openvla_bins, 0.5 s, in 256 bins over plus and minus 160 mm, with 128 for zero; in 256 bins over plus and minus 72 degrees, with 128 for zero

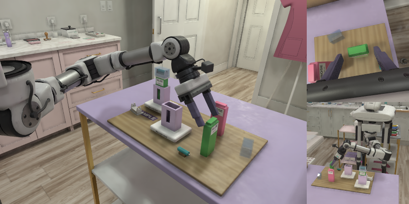R 159 44 629, 42 91 2, -68 33 -66, 72. Camera 453, 1 -89 -45

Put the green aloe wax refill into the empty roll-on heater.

135 145 128 128 128 128 74
